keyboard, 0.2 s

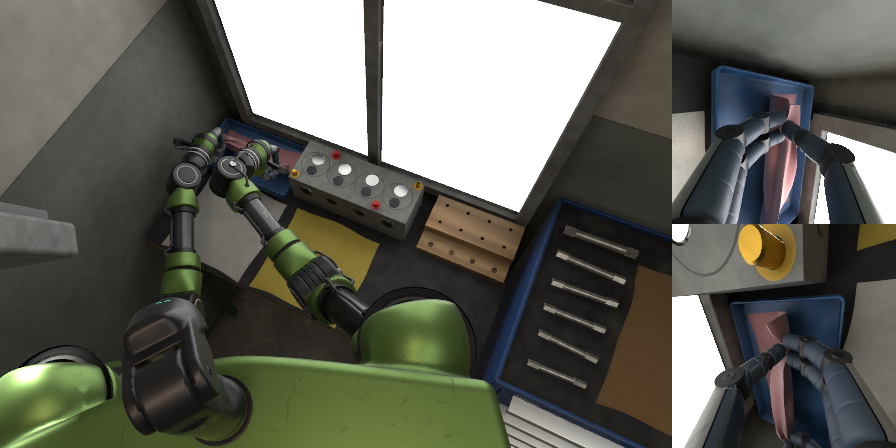R -252 1174 754, 18 91 37, -41 41 -82, 0, tips 0 -6 146, 12 7 148, -12 8 148. L -411 1171 834, 5 75 66, 34 -63 69, 0, tips 0 5 145, 12 -6 146, -12 -5 146. Base. Camera 1247, -6 90 44, 100 7 0

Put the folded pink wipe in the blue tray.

R> a4 f7 s8 L> a4 f6 s8
